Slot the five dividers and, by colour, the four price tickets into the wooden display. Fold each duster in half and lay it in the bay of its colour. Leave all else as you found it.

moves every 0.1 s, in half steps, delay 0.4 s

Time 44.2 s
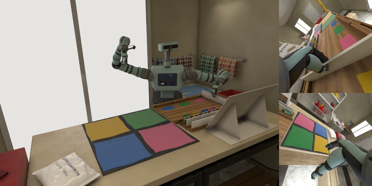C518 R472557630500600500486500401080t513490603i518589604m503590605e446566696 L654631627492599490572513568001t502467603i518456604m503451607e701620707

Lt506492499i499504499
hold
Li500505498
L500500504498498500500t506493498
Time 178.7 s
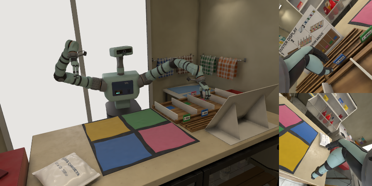C518 R402557545500600500524500403080t513490603i518589604m503590605e352566595 L611612562499600501456499590023t512479605i518443605m504443605e574562652

L497526482e503534480
L498514492
hold
L498498504
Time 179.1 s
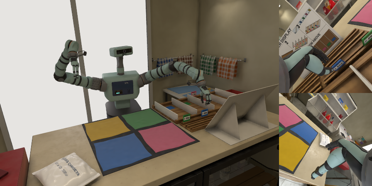C518 R402557545500600500524500403080t513490603i518589604m503590605e352566595 L610618554500600501456499590023t512479605i518443605m504443605e572567644

hold
hold
L498502502
L498508502
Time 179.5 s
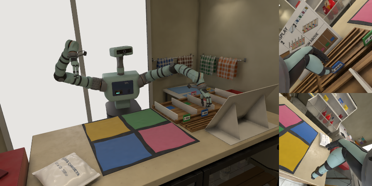C518 R402557545500600500524500403080t513490603i518589604m503590605e352566595 L610621552500600500456500590023t512479605i518443605m504443605e572571641

L498506504
hold
hold
hold
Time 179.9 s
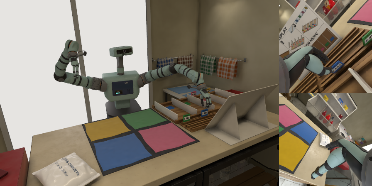C518 R402557545500600500524500403080t513490603i518589604m503590605e352566595 L610622552500600500456500590023t512479605i518443605m504443605e573571642

hold
L498514504498500500500t500494500i500505500m499505500
L498518504
Li500506500m500505500
Lt500495500i500506500m500506500
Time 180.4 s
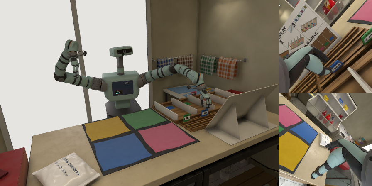C518 R402557545500600500524500403080t513490603i518589604m503590605e352566595 L610623552500600500456500590023t512479605i518443605m504443605e573571642

Lt500495500i500506500m500505500
Lt500495500i500506500m500506500
Lt500495500i500506500m500506500
L500494502t500495500i500506500m500506500
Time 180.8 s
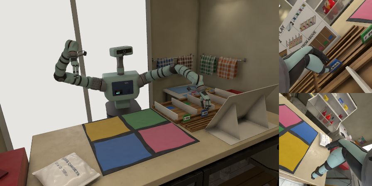C518 R402557545500600500524500403080t513490603i518589604m503590605e352566595 L610626552500600499456500590012t512473605i518448606m503448605e573572642

L500486502t500498499i500503499m500501499
L498476504t501494498i499506498m500503499
L498470510t501493498
L499468516t501494499
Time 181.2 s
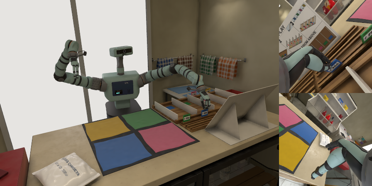C518 R402557545500600500524500403080t513490603i518589604m503590605e352566595 L610626552500600499456500590000t512467605i518455606m503455606e573572642

L499462524i500502499
L499460532
L498460542t501496499i500501500
L500464550
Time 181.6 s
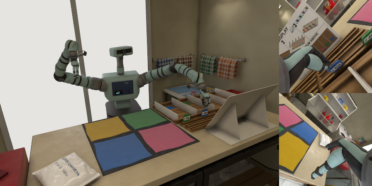C518 R402557545500600500524500403080t513490603i518589604m503590605e352566595 L610621553500600499456501590000t512466605i517459605m503458605e573570643

L502474552
L501484554i500501500
L503488554
L503490554
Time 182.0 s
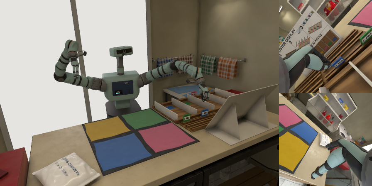C518 R402557545500600500524500403080t513490603i518589604m503590605e352566595 L610613561500600499456501590000t512466605i517459605m503458605e575566651

L504492552
L504494550
L504494546
L504496540i500503499
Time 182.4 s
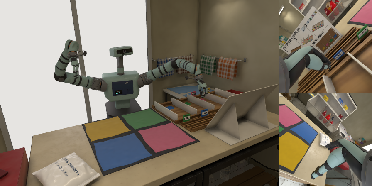C518 R402557545500600500524500403080t513490603i518589604m503590605e352566595 L610610572500600499456501590000t512465605i518457606m503458605e579565663

L504496534t501496499
L503496530
L499496518
hold
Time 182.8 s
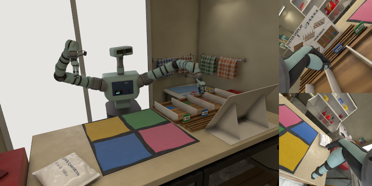C518 R402557545500600500524500403080t513490603i518589604m503590605e352566595 L612609582500600499456501590000t512465605i518457606m503458605e583568675

hold
L498498502
hold
hold
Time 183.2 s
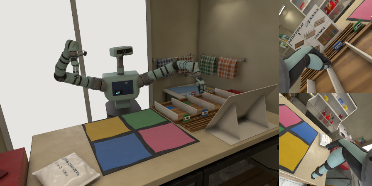C518 R402557545500600500524500403080t513490603i518589604m503590605e352566595 L612609587500600499456501590000t512465605i518457606m503458605e585571680

hold
L500498504
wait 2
L498496502
hold
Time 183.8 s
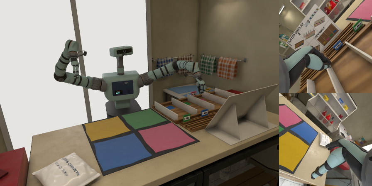C518 R402557545500600500524500403080t513490603i518589604m503590605e352566595 L612609587500600499456501590000t512465605i518457606m503458605e585571680

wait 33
L502496504500498500500
L508492508
L515490513498496498500
L523488519496492498500
L529488523496490500500
L533490526496490502500
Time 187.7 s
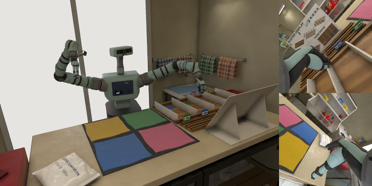C518 R402557545500600500524500403080t513490603i518589604m503590605e352566595 L613609588500600499456500590000t512465605i518457606m503458605e585571680

L537494528496488502500
L539498528494486504500e509518512
L537504524494488504500e512528509
L533510516496490506500e512532501
